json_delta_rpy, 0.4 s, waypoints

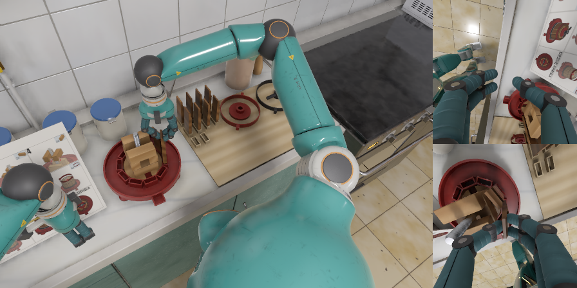R 464 -152 202, -2 -1 -100, -65 -76 2, 2, tips 0 -9 145, 12 9 146, -12 10 146. L 400 166 222, 2 -9 -100, 98 -19 4, 22, tips 0 20 145, 12 -19 147, -12 -19 146. Base. Camera 26 197 924, 33 -48 -81, -77 -64 6

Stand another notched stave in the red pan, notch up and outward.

{"right": {"position": {"x": -0.7, "y": -0.5, "z": -6.2}, "rotation": {"roll": 0.0, "pitch": -0.1, "yaw": 0.4}, "grip": 0.00, "thumb": {"thumb_x": 0.0, "thumb_y": 24.3, "thumb_z": -14.0}, "index": {"index_x": 0.0, "index_y": -19.1, "index_z": -9.2}, "middle": {"middle_x": 0.0, "middle_y": -19.1, "middle_z": -9.2}}, "left": {"position": {"x": -0.5, "y": -0.6, "z": 0.4}, "rotation": {"roll": 0.2, "pitch": -0.1, "yaw": -0.2}, "thumb": {"thumb_x": 0.0, "thumb_y": 0.5, "thumb_z": -0.1}, "index": {"index_x": 0.0, "index_y": -1.2, "index_z": 0.5}, "middle": {"middle_x": 0.0, "middle_y": -1.0, "middle_z": 0.7}}, "base": {"forward": -0.9, "left": -0.1, "turn_left": 0.0}}
